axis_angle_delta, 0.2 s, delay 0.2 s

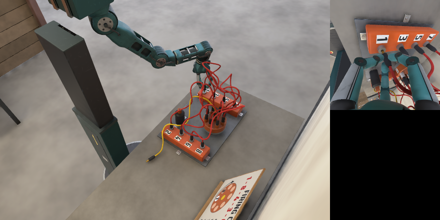R 464 -241 108, -24 -39 -89, -29 -85 45, 11, tips 0 -12 152, 15 9 151, -10 6 148. Base. Camera -409 -846 1180, 43 48 -77, 67 -73 -8

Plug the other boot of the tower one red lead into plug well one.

position: 0.0 0.0 -1.0; rotation: -0.34 -0.82 0.47 0.1; gripper: 0.0; thumb: 0.0 1.0 -0.5; index: -1.9 -1.1 -1.1; middle: 1.5 -0.9 -1.0
base: 0.0 0.0 0.0
